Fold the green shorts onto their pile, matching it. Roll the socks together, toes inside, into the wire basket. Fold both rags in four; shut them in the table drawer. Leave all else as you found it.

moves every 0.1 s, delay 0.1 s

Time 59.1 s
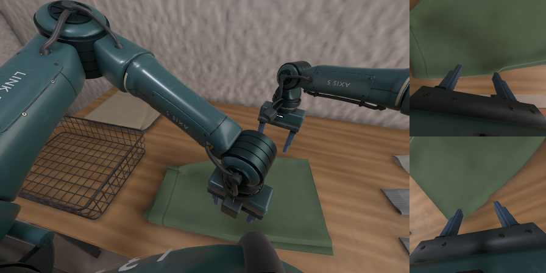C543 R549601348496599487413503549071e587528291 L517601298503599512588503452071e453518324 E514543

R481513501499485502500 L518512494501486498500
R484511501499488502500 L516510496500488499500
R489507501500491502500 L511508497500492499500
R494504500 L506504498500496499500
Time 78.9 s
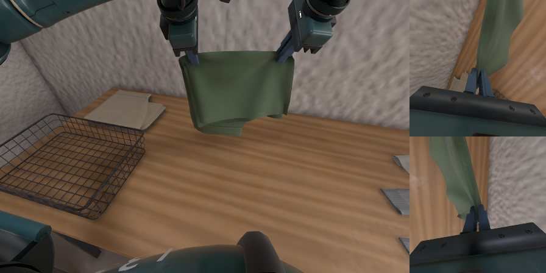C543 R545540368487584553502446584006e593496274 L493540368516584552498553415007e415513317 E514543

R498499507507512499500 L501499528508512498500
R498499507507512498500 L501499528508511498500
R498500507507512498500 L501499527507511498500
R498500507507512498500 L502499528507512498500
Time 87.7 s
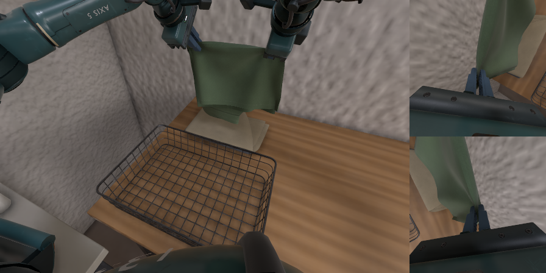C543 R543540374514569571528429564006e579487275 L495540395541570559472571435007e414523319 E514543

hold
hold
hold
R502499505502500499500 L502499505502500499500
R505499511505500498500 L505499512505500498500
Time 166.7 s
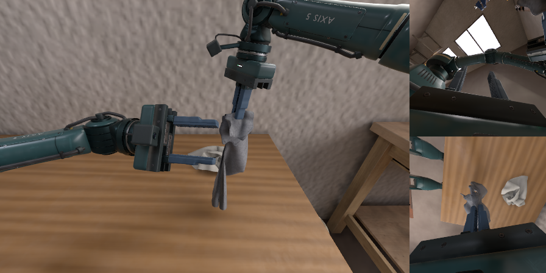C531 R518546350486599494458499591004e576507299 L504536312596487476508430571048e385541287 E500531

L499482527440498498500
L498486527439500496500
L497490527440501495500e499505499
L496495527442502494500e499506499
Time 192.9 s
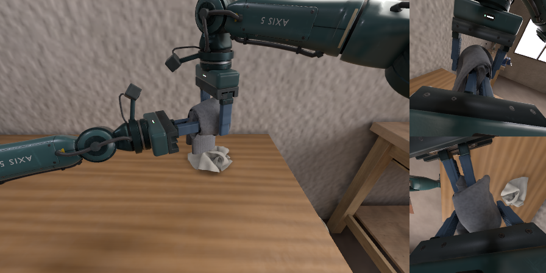C531 R504549346500600500459500591080e563503300 L500544342591500541541499409007e383543285 E500531

R500500500500500500494
hold
hold
R500500500500500500490
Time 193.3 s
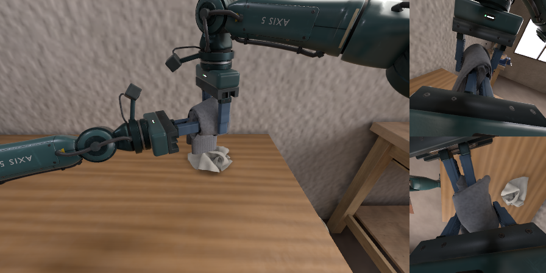C531 R504550346500600500459500591068e563503300 L500544342591500541541499409007e383543285 E500531

R500500499500500500490
R500500499500500500495
hold
hold
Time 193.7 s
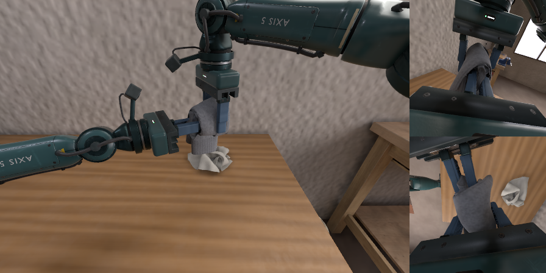C531 R504550345500600500459500591054e563503300 L500544342591500541541499409007e383543285 E500531

hold
R500500500500500500490
R501500500500500500490
R501500499500500500495
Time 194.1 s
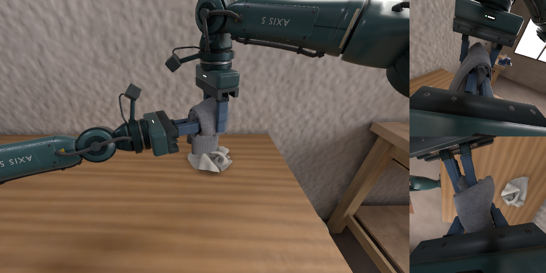C531 R504550345500600500459500591045e563503300 L500544342591500541541499409007e383543285 E500531

hold
hold
R500500501500500500490
R500500500500500500490
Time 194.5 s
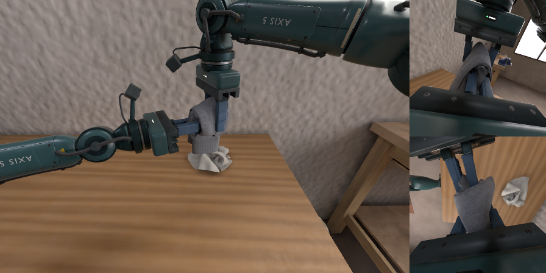C531 R504550345500600500459500591041e564503299 L500544342591500541541499409007e383543285 E500531

R500500500500500500494
hold
hold
hold
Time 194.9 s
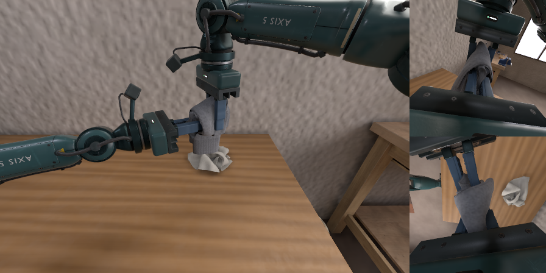C531 R504550345501600499459501591027e564503299 L500544343591500541541499409007e383543284 E500531

R499500500500500500490
R499500500501500500490
R499500500501500501490
hold
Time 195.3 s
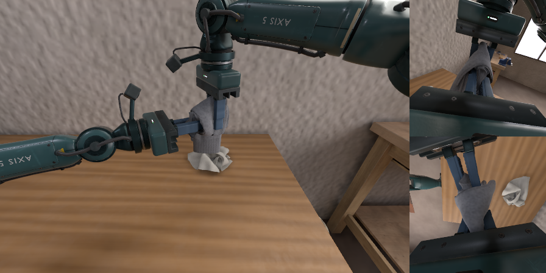C531 R504550345501600500459501591020e564503299 L500544343591500541541499409007e383543284 E500531

R499500501500501501504
hold
R499500500500500500500
hold
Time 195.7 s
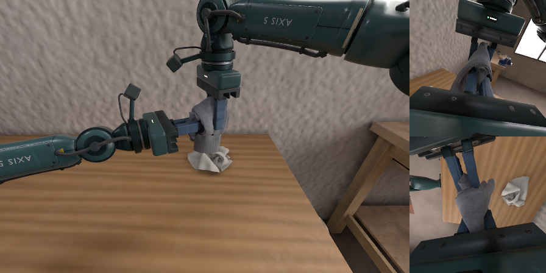C531 R504550345500600500460500591021e564503299 L500544343591500541541499409007e383543284 E500531

R500500500 L500500500500500500500
hold
hold
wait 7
R500500500500500500493
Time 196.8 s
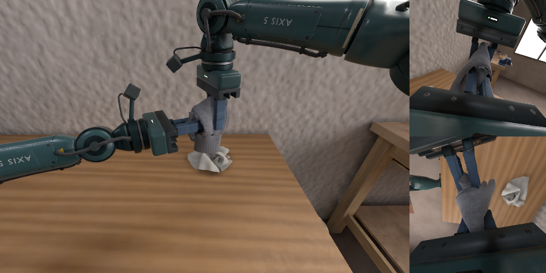C531 R504550345500600500459500591021e564503299 L500544343591500541541499409007e383543284 E500531

hold
hold
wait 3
R499500501500501500508
hold
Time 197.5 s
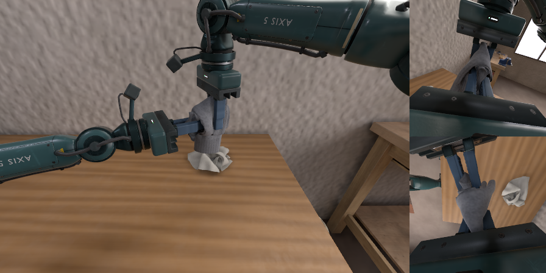C531 R505550345500600500459500591017e564503299 L500544343591500541541499409007e383543284 E500531

R500500500
hold
hold
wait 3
L501500499500500500507
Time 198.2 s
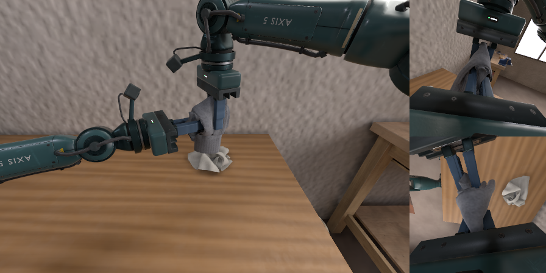C531 R505550345501600500460501592018e564503299 L500544343591500541541499409007e383543284 E500531

hold
hold
hold
L500500500
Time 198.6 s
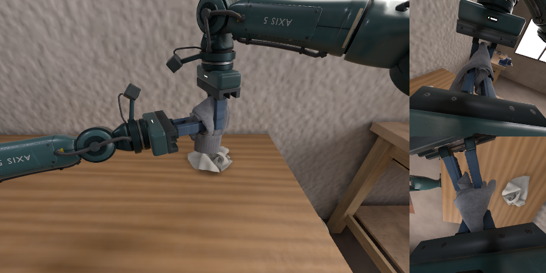C531 R505550345501600500460501592018e564503299 L500544343591500542542499409014e383542284 E500531

hold
hold
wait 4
L499500499
L497500498
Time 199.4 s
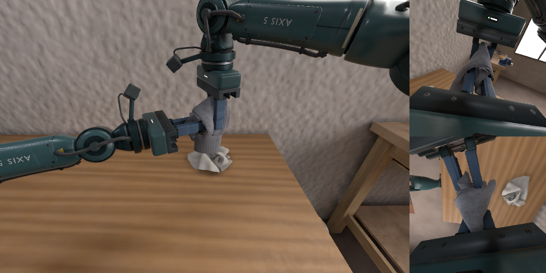C531 R505550345500600500460501592018e564503299 L500544343591500542542499409014e383542284 E500531

L495500497
L493500496
L492500496
L491500496500500500497
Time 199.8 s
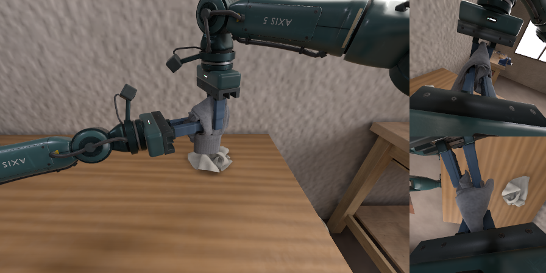C531 R504550345500600500460500592018e564503299 L498544342591500541541499409014e382544282 E500531

L492500496500500500496
L492500496
L494500497500501500503
L495500498
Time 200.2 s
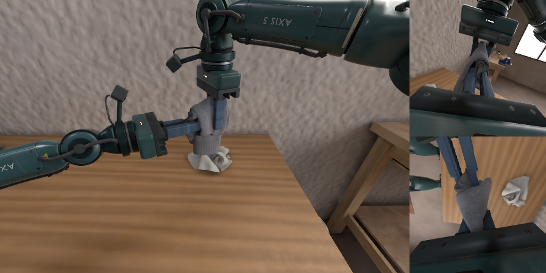C531 R504550345500600500460500592018e564503299 L495544340591500542542499409011e379548279 E500531

L497500499
hold
hold
hold
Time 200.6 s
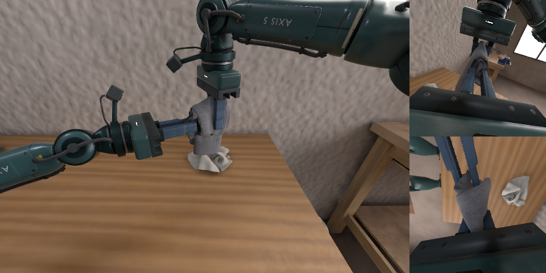C531 R505550345500600500460500592018e564503299 L493544340591500541541499409014e379551278 E500531

hold
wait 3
L493500496
R500500500500499500500 L484500492
R499500500500498500500 L475501488500500502500
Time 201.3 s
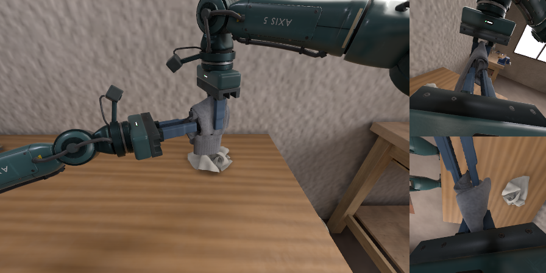C531 R505550345500600500460500592018e564503299 L492544339591500541541499409014e378552277 E500531

R499500500500497500500 L471502487499500505505
R500501500500495500500 L473504488498500509500
R500503500500493500500 L476506490497500512509
R500504500500492500500 L479508492496501514500
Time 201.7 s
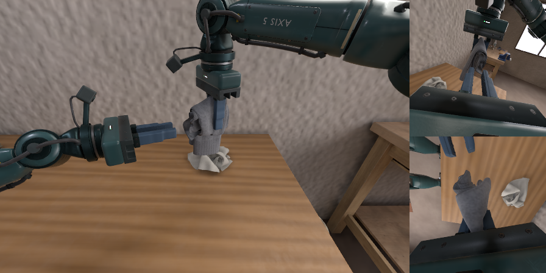C531 R504550345500600500456501590018e564504300 L481545334591507541541500409019e372552266 E500531

R500505500500491500500 L480509493495501514503
R500506500501491501500 L481510494495500514500
R500507500501491501500 L482511495496500514504
R501507500500491500500 L481511495496501514500
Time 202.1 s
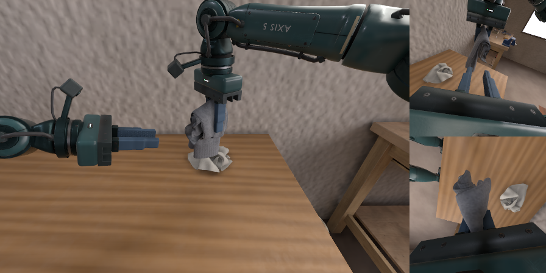C531 R504552345500600500445500584018e565505300 L472548331588528539540503409026e369547260 E500531

R500507500500491500500 L479510496496501514500
R499507500500490500500 L477510497496501514500
R498506499500489500500 L476510497497502515504
R497506498500489500500 L475510497498503515500
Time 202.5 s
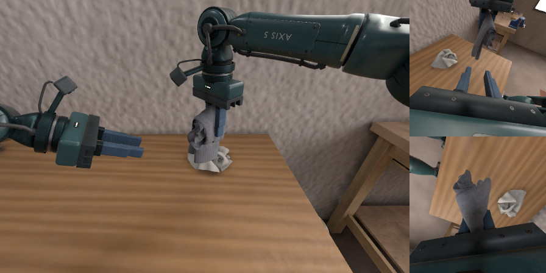C531 R504555345500600500435499576018e566507301 L464553329581547536538506408030e368544257 E500531

R495507497500488500500 L475510498498503514500
R493507496500488500500 L474510498498503514500
R491507495500488500500 L473510498498503515504
R490506493500488499500 L472511498498503515500
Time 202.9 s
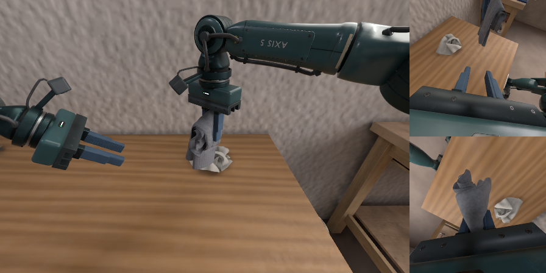C531 R502558344499600500423499563018e566509302 L453557328570564531533510406034e367543256 E500531

R489507493500488499500 L472511498498503514500
R487507492500488500500 L471510498498503514500
R485507491500488500500 L470510498498503515503
R484507490500488500500 L470511498498503515500
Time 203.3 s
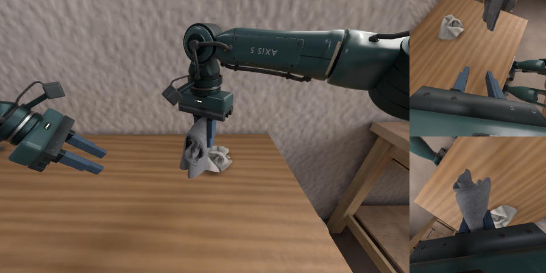C531 R498561341500600500413500549018e563510303 L441561327557578527526514404038e367542255 E500531

R483508489500488500500 L469511498498503514500
R482508489500488500500 L468511498498503514500
R480508488500488500500e488500500 L468511498498503515504
R479508487500488500500 L467512498498503515500
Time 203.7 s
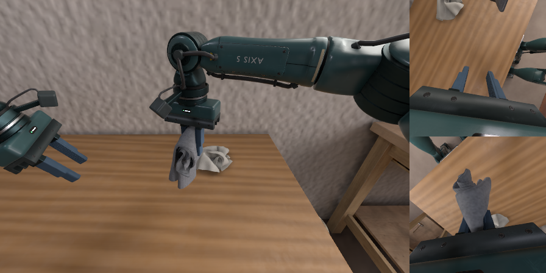C531 R490564336500600500406500533018e559511304 L428566327541589522519516403041e367542254 E500531

R478508486500488500500 L467511498499503515500
R477508485500489500500 L466512498498503514500
R476508485500489500500 L465512498498503514504
R475509485500488500500 L464511499498503515500
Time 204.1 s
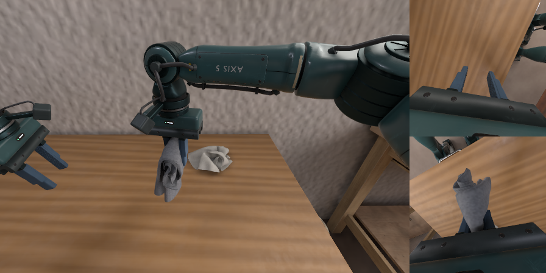C531 R481567330500600500401500517018e552512304 L414571326522596519511517402045e366542253 E500531

R475509485500488500500 L465510499498503514500
R480507487500490500500 L472509499498502512500
R485505491500493500500 L479507499499501509500
R492502495 L489504500500501505500
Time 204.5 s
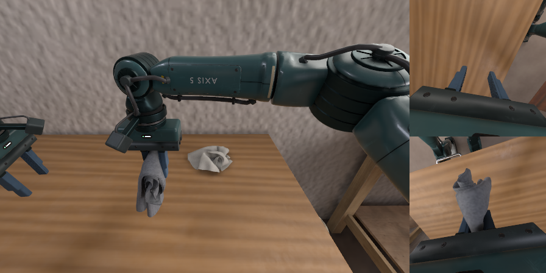C531 R472571324500600500400500501018e545514304 L400575325504599515504515401049e366542252 E500531

R497501498 L496501500
hold
hold
hold
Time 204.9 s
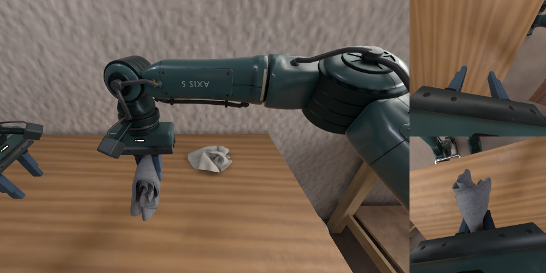C531 R469571323500600500400500498018e543515304 L397576325499599515502515401049e366542251 E500531

hold
E500501
E508512
E525534
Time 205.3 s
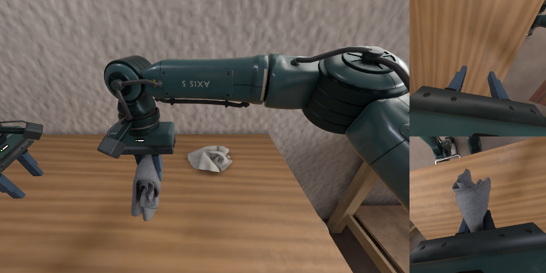C531 R469571323500600500400500498018e543515304 L397576325499599515502515401049e366542251 E500532

E542556
E547563
E535548
hold
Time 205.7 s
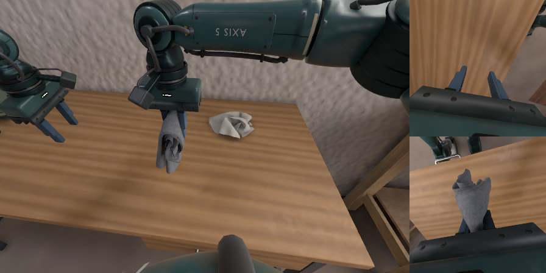C543 R484567329500600500401500514018e554510299 L413572342502599515487515402049e371537273 E509544

hold
hold
hold
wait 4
B500502500
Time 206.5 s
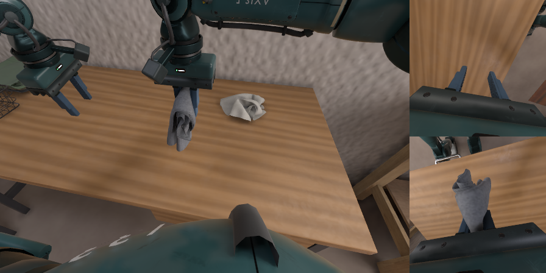C547 R489566330500600500402500518018e557509297 L418570346503599515483515403049e373536280 E511547

B500504500
B500506500
B501508500
B501509500
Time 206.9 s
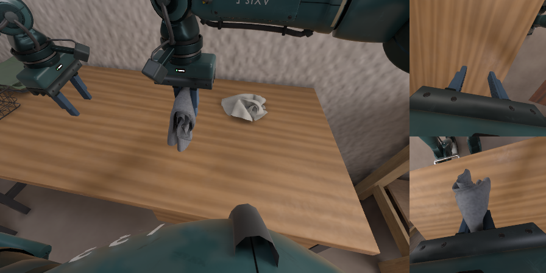C547 R489566330500600500402500518018e557509297 L418570346502599515483515403049e373536280 E511547

B501511500
B500512501
B500514501
B501516500
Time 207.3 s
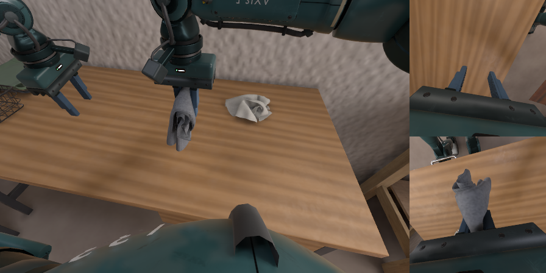C547 R489566330500600500402500518018e558509297 L418570346502599515483515403049e374536280 E511547

B501518500
B501519500
B501520501
B501522501
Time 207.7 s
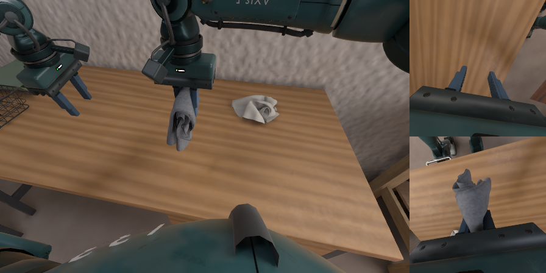C547 R489566330500600500402500518018e558509297 L418570346503599515483515403049e374536279 E511547

B501523501
B501525500
B502526500
B502528500
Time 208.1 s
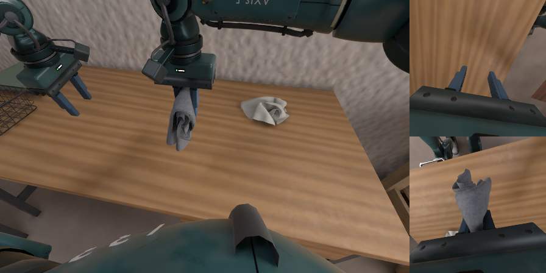C547 R489566330500600500402500518018e558509297 L418570346502599515483515403049e374536279 E511547

B502529501
B501530501
B501531501
B501532500
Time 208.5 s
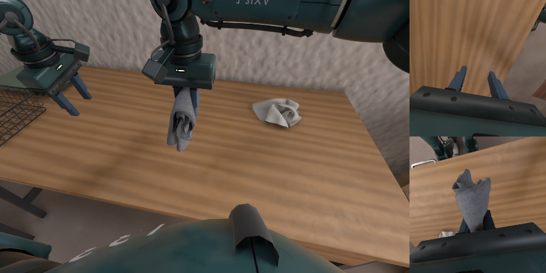C547 R489566330500600500402500518018e559509297 L418570346502599515483515403049e375536279 E511547

B502534500
B502535501
B502536501
B502536501
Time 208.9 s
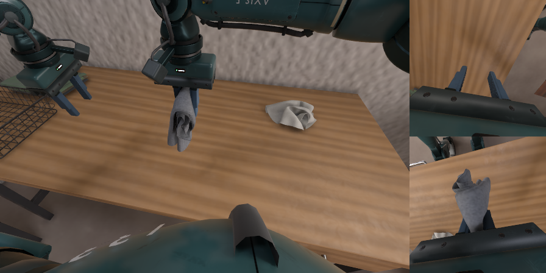C547 R489566330500600500402500518018e559509297 L418570346503599515483515403049e375536279 E511547

B502537501
B502538501
B502539501
B502540501
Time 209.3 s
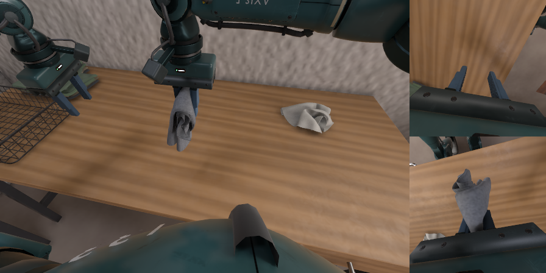C547 R489566330500600500402500518018e559509297 L418570346502599515483515403049e375536279 E511547

B502540501
B502541500
B502541500
B502542501
